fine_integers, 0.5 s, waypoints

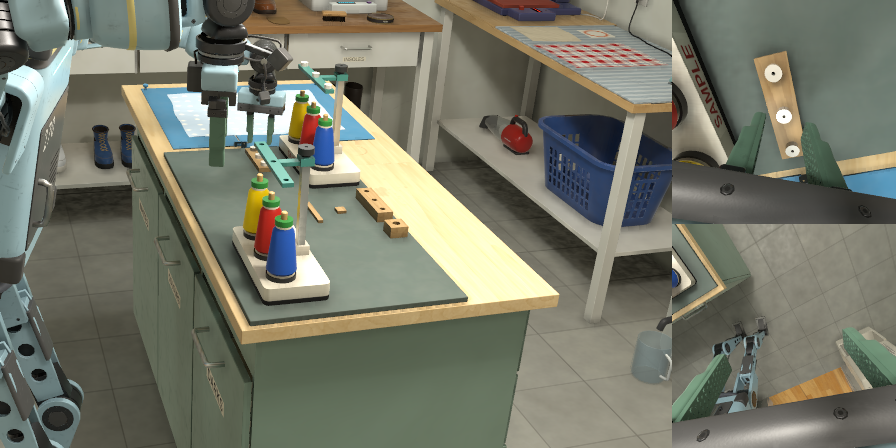R 401 -407 432, 0 0 -100, 0 -100 0, 110. L 474 569 77, 0 0 -100, -98 18 0, 36. Base. Camera 438 -1736 936, 10 90 -42, 99 -7 8
40057,-40707,43172,31399,14,-16,11000,47416,56866,7661,20139,-24045,-11,3640,0,0,0

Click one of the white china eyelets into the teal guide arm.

39976,-40758,43212,31422,-6,-10,11000,47337,57408,6816,20207,-24053,-35,3640,15,-9,-1
